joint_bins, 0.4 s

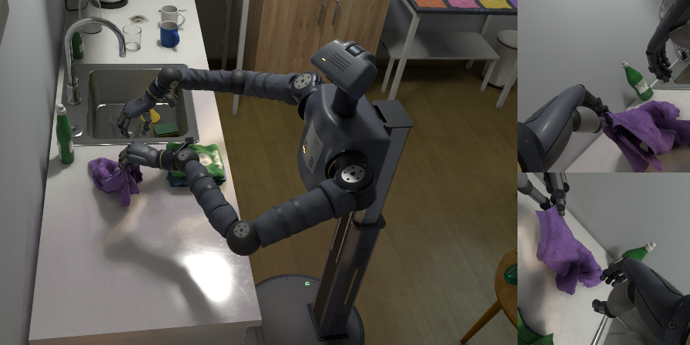R joints 51 51 -36 96 56 -72 15, 626 -306 140, 8 2 -100, 97 23 8, 41, tips 15 19 124, 21 75 125, 4 75 125, -13 75 122, -28 77 109. L joints 70 13 -78 87 8 -48 66, 664 -119 174, 53 -30 -79, -70 37 -61, 0, tips 16 -40 125, 22 -52 126, 3 -49 126, -13 -47 122, -27 -49 110. Torso joints 754. Base. Camera 697 1313 1434, -23 -71 -66, -97 21 11

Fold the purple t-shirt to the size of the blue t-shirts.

128 128 128 128 128 128 128 110 128 128 128 128 128 128 128 128 128 128 128 128 128 128 128 132 150 137 153 132 127 125 0 128 128 128 128 128 128 128 128 128 128 128 128 128 128 128 128 128 128 128
